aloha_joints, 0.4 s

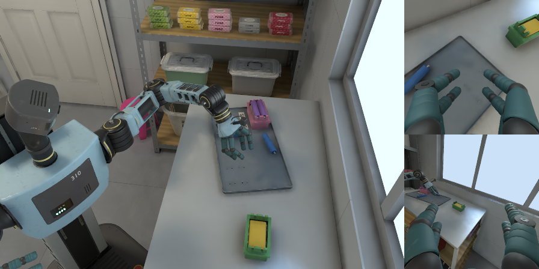R joints 34 56 21 121 115 -71 66, 413 -227 326, 51 86 -7, 85 -49 22, 112, tips 19 -66 131, 19 66 131, -19 66 131, -19 -66 131. L joints 103 111 -79 117 -88 76 -82, 414 496 106, 61 1 -80, 2 -100 1, 40, tips 19 28 131, 19 -28 131, -19 -28 131, -19 28 131. Torso joints 524. Base. Camera 833 -207 987, -46 54 -70, 77 64 -1
[1.795, 1.935, -1.375, 2.048, -1.538, 1.320, -1.429, 0.36, 0.019, 0.028, 0.131, 0.019, -0.028, 0.131, -0.019, -0.028, 0.131, -0.019, 0.028, 0.131, 0.600, 0.978, 0.368, 2.105, 2.012, -1.231, 1.159, 1.00, 0.019, -0.066, 0.131, 0.019, 0.066, 0.131, -0.019, 0.066, 0.131, -0.019, -0.066, 0.131, 0.524, 0.000, 0.000, 0.000]

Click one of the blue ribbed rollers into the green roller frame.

[1.797, 2.220, -1.355, 2.125, -1.700, 1.337, -1.240, 0.36, 0.019, 0.027, 0.131, 0.019, -0.028, 0.131, -0.019, -0.028, 0.132, -0.019, 0.028, 0.130, 0.604, 0.980, 0.364, 2.103, 2.012, -1.229, 1.160, 1.00, 0.019, -0.066, 0.131, 0.019, 0.066, 0.131, -0.019, 0.066, 0.131, -0.019, -0.066, 0.131, 0.523, 0.000, 0.000, 0.000]
